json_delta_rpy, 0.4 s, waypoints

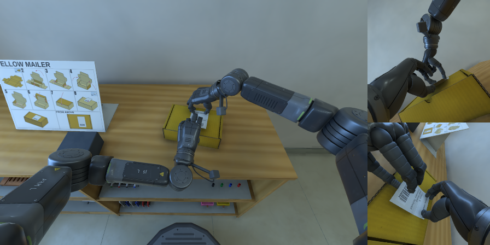R 574 -71 90, 23 -6 -97, 31 95 1, 37, tips 15 21 125, 24 73 125, 6 73 125, -10 40 66, -21 39 60. L 482 -52 106, 86 -19 -47, -46 10 -88, 23, tips 15 -28 125, 24 -66 125, 6 -66 125, -10 -40 66, -21 -39 59. Base. Head 0 47. Camera 87 -1 571, 66 0 -75, 0 -100 0

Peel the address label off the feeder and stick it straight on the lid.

{"right": {"position": {"x": -0.4, "y": -0.6, "z": -5.6}, "rotation": {"roll": -0.6, "pitch": 0.2, "yaw": -0.1}, "grip": 0.43, "thumb": {"thumb_x": 0.1, "thumb_y": 0.0, "thumb_z": 0.0}, "index": {"index_x": 0.7, "index_y": 7.7, "index_z": 1.0}, "middle": {"middle_x": 0.0, "middle_y": -0.8, "middle_z": 0.0}, "ring": {"ring_x": -0.3, "ring_y": 0.1, "ring_z": -0.5}, "little": {"little_x": 0.2, "little_y": 0.0, "little_z": -0.4}}, "left": {"position": {"x": -33.2, "y": 19.0, "z": 9.0}, "rotation": {"roll": 0.0, "pitch": 0.0, "yaw": -0.1}, "thumb": {"thumb_x": 0.6, "thumb_y": -0.4, "thumb_z": -0.1}, "index": {"index_x": 0.0, "index_y": -0.1, "index_z": 0.0}, "middle": {"middle_x": 0.0, "middle_y": 0.1, "middle_z": 0.0}, "ring": {"ring_x": 0.0, "ring_y": 0.0, "ring_z": -0.4}, "little": {"little_x": 0.2, "little_y": 0.0, "little_z": 0.1}}, "base": {"forward": 0.1, "left": 0.0, "turn_left": 0.0}}
